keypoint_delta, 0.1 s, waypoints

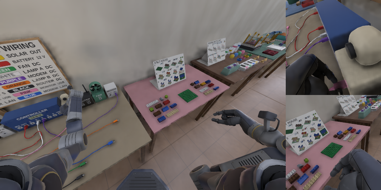R 364 419 252, -56 70 44, 62 1 79, 11, tips 15 29 124, 15 65 125, 6 44 75, -10 40 66, -22 39 59. L -566 627 438, -17 93 31, 84 -2 54, 5, tips 17 -32 125, 16 -60 125, 6 -45 63, -10 -43 56, -22 -42 51. Base. Head 0 46. Camera 673, 0 72 70, 100 0 0

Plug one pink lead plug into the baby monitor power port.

R428525522496498499502498506t500499500i500501500m500500500r500500500l500500499 L523445471505499503496499497t499504500i499495500m500502504r500502504l501502503 B500500500 E502499
